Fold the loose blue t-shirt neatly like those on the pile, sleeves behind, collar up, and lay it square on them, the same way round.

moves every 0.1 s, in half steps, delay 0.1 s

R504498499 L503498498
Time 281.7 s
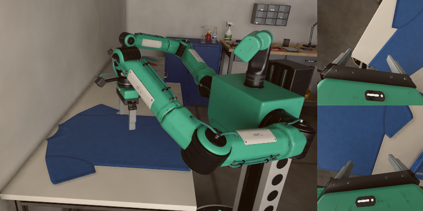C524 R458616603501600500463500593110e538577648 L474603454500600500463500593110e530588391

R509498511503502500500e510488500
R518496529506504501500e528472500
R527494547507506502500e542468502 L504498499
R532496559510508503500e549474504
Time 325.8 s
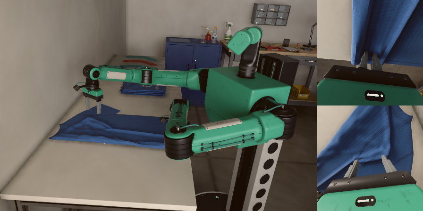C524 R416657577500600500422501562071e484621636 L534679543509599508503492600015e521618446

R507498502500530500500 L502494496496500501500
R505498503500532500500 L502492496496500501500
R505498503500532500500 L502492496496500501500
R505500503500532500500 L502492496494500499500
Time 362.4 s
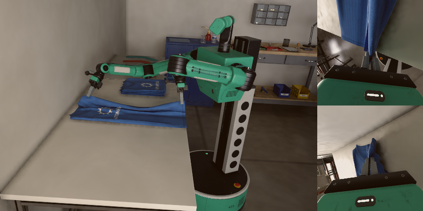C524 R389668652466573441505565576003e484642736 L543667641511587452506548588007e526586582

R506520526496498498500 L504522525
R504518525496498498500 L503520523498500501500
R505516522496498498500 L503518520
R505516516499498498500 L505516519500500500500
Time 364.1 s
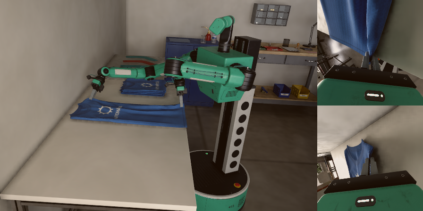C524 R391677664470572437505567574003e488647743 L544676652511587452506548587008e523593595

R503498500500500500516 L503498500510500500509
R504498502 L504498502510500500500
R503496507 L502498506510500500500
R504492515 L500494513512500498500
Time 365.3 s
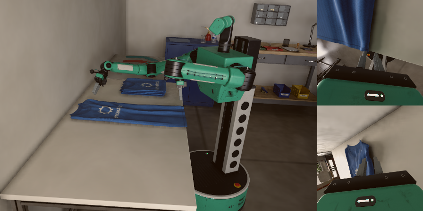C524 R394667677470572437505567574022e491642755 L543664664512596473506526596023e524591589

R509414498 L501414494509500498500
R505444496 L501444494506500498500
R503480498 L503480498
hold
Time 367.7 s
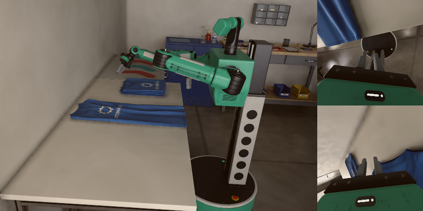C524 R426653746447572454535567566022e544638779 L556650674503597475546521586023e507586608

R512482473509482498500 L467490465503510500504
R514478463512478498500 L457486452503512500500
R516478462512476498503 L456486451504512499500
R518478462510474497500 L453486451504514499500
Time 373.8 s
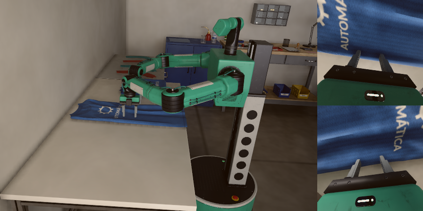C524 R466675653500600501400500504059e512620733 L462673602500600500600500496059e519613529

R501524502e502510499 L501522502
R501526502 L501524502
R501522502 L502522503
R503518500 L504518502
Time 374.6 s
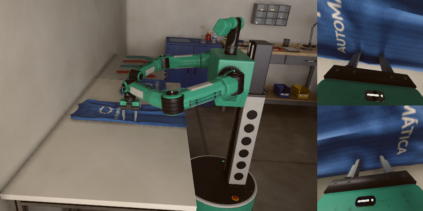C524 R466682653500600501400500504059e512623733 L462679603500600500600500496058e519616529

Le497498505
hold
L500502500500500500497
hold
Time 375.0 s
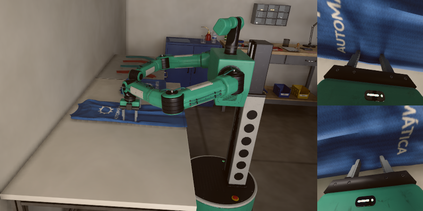C524 R466682653500600501400500504058e512622733 L462680603500600500600500496058e519616529

hold
hold
R501502502 L503504500
R501504502 L501506502
L501506502500500500503
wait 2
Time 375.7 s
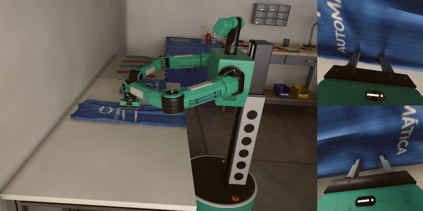C524 R466682653500600500400500504058e512623733 L462680603500600500600500496060e519616529

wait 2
R503504500500500500490 L503504500499500498490
R503504500500500500490 L503504500499500498490
R501504502 L500504500500500500500
R501504502500500500503
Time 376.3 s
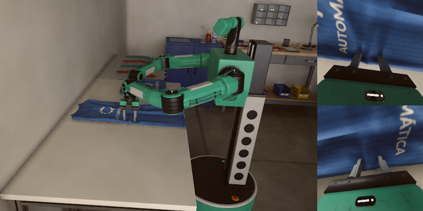C524 R466682653500600500400500504049e512623733 L462680603500600500600500496051e519616530

R501504502500500500494 L503504500500500500493
R503504500500500500490
hold
R501504502500500500503
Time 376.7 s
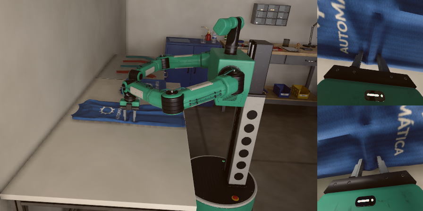C524 R466682653500600500400500504042e512623733 L462680603500600500600500496044e519616529

R501504502500500500493 L501504502500500500490
L501504502500500500490
R503504500500500500490 L503504500500500500503
hold
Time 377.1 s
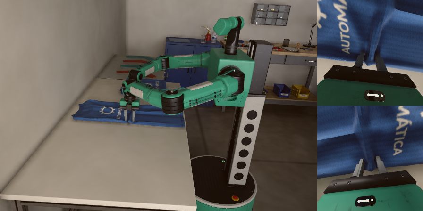C524 R466682653500600500400500504035e512623733 L462680603500600500600500496034e519616529

R501504502500500500492 L500504500500500500490
L500504500500500500490
L503504500500500500490
hold
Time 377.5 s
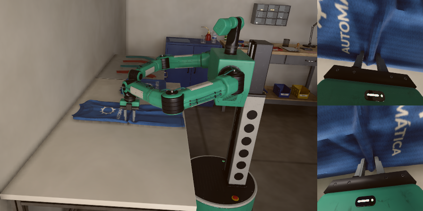C524 R466682653500600500400500503028e512623733 L462680603499600500600501496038e519616529

hold
hold
R503506500501500502492 L501504502499500498492
hold
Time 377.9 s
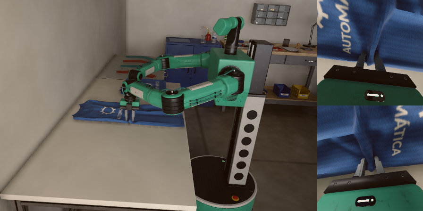C524 R466682653500600500400500504026e512623733 L462680603499600500600501496028e519616529

R501506502500500500500
hold
R502506503500500500490 L502506499502500499491
R502506503500500500490
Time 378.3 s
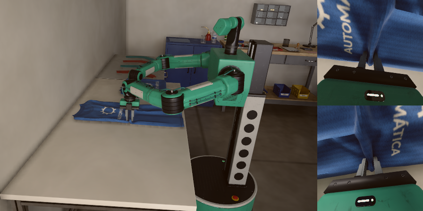C524 R466682653500600500400500503013e512623733 L462679603500600500600500496014e519616529

L503506500
hold
R501506502500500500495 L503506500500500500494
hold
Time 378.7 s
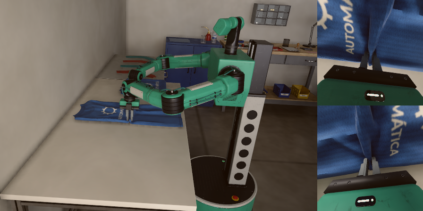C524 R466682653500600500400500503008e512623733 L462679603500600501600500496009e519616529

hold
L503506500499500498500
L503506500499500498495
L503506500500500500495
hold
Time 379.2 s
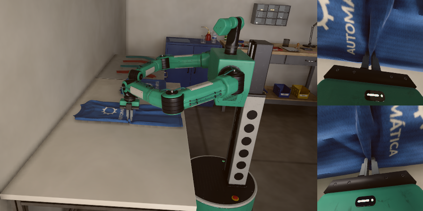C524 R466682653500600500400500503008e512623733 L462679603500600500600500496008e519616529

hold
hold
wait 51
R503492500 L503492500
R502478503 L502478499
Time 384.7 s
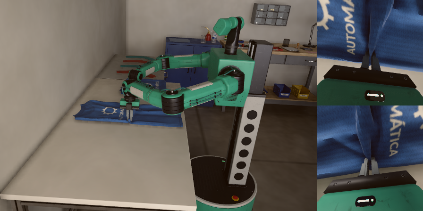C524 R466682653500600500400500503008e512622733 L462679603500600500600500496008e519616529

R502464503 L502462499
R504452502 L503452500
R504448502 L503448500
R502446503 L503446500e495470504
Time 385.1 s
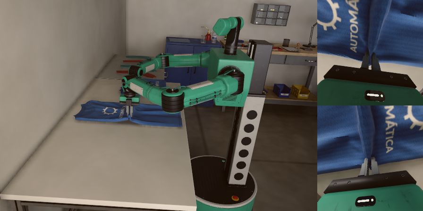C524 R466673653500600500400500503008e512618734 L462670602500600500600500496008e519612528

R501442502 L501442502
R504440502 L500438500
R504440502e496468495 L503438500
R502440503e496462495 L503436500
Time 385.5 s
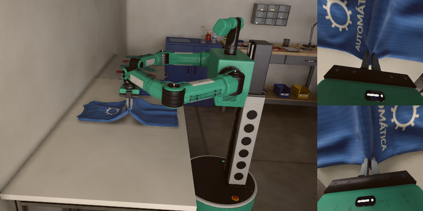C524 R466660653500600500400500503008e511612734 L462657602500600500600500496008e519605528

R502436503e498466497 L503436500
R504436502 L502436499
R503438500 L501438502
R504440502 L501440502e496470508
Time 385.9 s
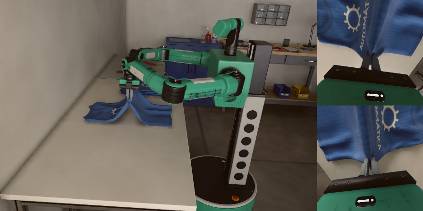C524 R466646653500600500400500504008e511605733 L462644602500600500600500496008e519600529

R502442503 L503442500e496470508
R502446503 L503444500e494474512
R504452502e501468492 L501450502e496480511
R503454500e503456495 L501452502
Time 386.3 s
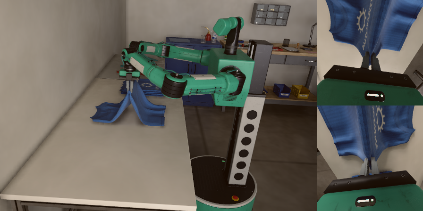C524 R466635653500600500400500504008e511597733 L462632602500600500600500496008e519594530

R503460500e502462493 L503458500
R504466502 L503466500
R502480503 L501480502
hold
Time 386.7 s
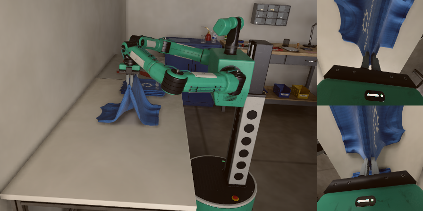C524 R466628653500600500400500504008e511591732 L462625602500600500600500496008e519591531

hold
R503498500
hold
hold
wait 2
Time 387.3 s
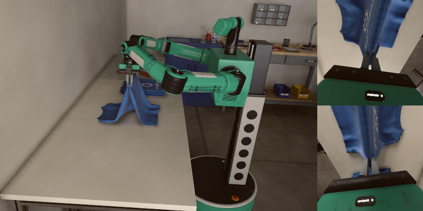C524 R466628653500600500400500504008e511591732 L462625602500600500600500496008e519591531

R503496500 L503496500
R503490500e499492496 L503490500e497494505
R502478503e499480496 L504478502e497482505
R502466503e499472496 L504466502e497470505
R504458502e499466496 L502456503e495464507
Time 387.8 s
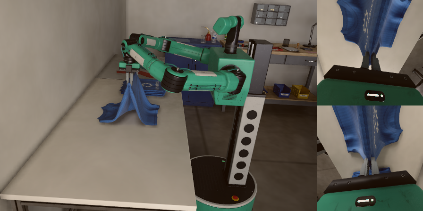C524 R466624653500600500400500504008e512587732 L462621602500600500600500496008e519587531

R504450502e498460494 L501448502e495460507
R501450502e498456494 L503450500e495458507
R501452502e499456496 L503454500e497458505
R504460502e499462496 L503460500e497462505
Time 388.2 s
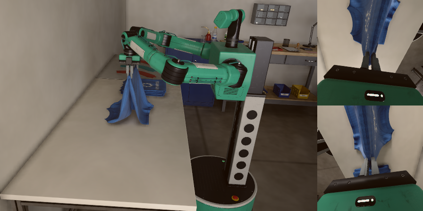C524 R466613653500600500400500504008e512577732 L462610602500600500600500496008e519577531

R504464502e499468496 L501462502e497466505
R501468502e499472496 L501466502e495470504
R501462502e498468494 L504462502e497466505
R504464502e499468496 L504464502e497468505
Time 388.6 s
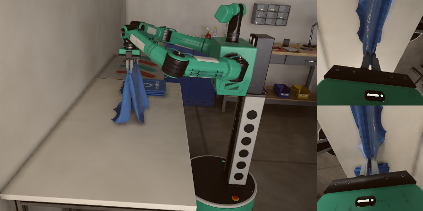C524 R466606653500600500400500504008e512570732 L462603602500600500600500496008e519569531

R504466502e499472496 L503468500e494474505
R501466502e498470497 L501466502e495470504
R501458502e499462496 L501458502e497460505
R504462502e499464496 L504460502e497464505
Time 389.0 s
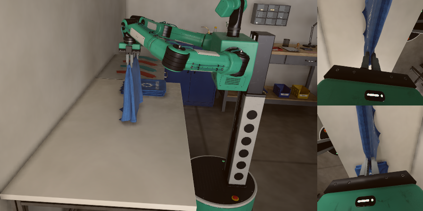C524 R466598653500600500400500504008e512562732 L462595602500600500600500496008e519562531

R504466502e499468496 L504464502e497468505
R504466502e499470496 L503466500e495468504
R502462503e499468496 L503462500e494466505
R501460502e499464496 L504460502e497464505
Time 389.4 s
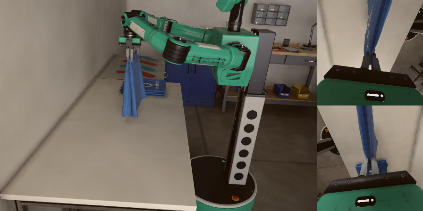C524 R466590653500600500400500504008e512554732 L462587602500600500600500496008e519554531

R504466502e498470494 L504466502e497468505
R504468502e498474494 L503468500e495470504
R501466502e498468497 L501464502500500500500e495468507
R503468500e498466497 L502468503e495466504
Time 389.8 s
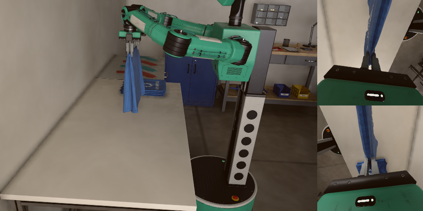C524 R466583653500600500400500504008e512547732 L462580602500600500600500496008e519547531

R504478502e498476497 L504478502e495476504
R504488502 Le497488505
hold
L501494502
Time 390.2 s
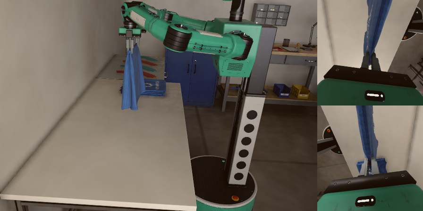C524 R466581653500600500400500504008e511544732 L462578602500600500600500496008e519543531

hold
L504496502
hold
hold
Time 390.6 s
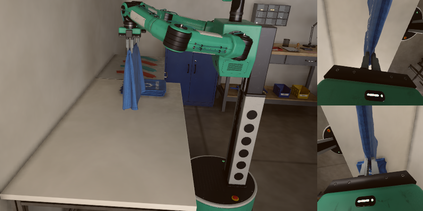C524 R466580653500600500400500504008e512544732 L462577602500600500600500496008e519543531

R502498503
hold
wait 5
B500499499
B499494499
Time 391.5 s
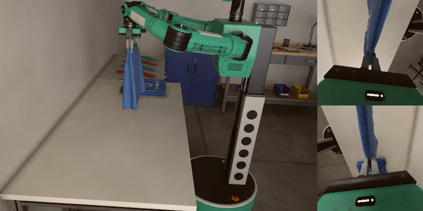C524 R466581653500600500400500504008e512544733 L462578602500600500600500496008e519543531

B498485500
B496475500
B494466500
B493457500
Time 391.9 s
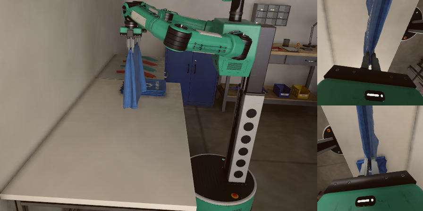C524 R468581663500600500400500504008e514544743 L464578612500600500600500496008e521543541

B492449500
B491443500
B490440499
B490436499
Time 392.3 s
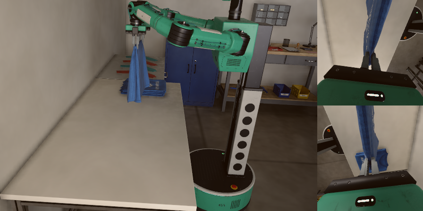C524 R473581688500600500400500504008e519544767 L469578636500600500600500496008e526543566

B490434500
B489433500
B489435499
B490438499
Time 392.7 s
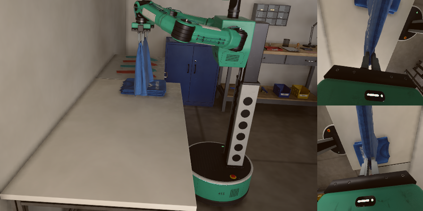C524 R479581717500600500400500504008e525544796 L475577666500600500600500496008e532543594

B491443500
B492450500
B493456499
B494465499
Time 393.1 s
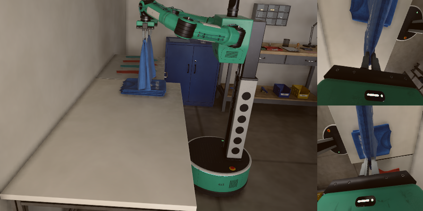C524 R484581740500600500400500504008e530544818 L479577689500600500600500496008e536543617

B496474500
B497483500
hold
hold
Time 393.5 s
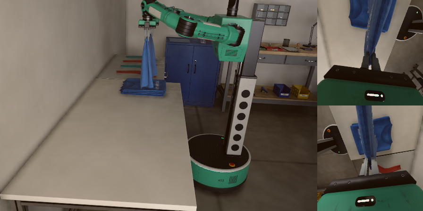C524 R485581748500600500400500504008e531544826 L481577697500600500600500496008e538543625

hold
hold
hold
hold
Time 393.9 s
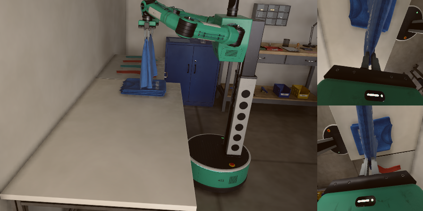C524 R485581747500600500400500504008e531544826 L481578696500600500600500496008e538543625

hold
R503498500 L503498500
hold
hold
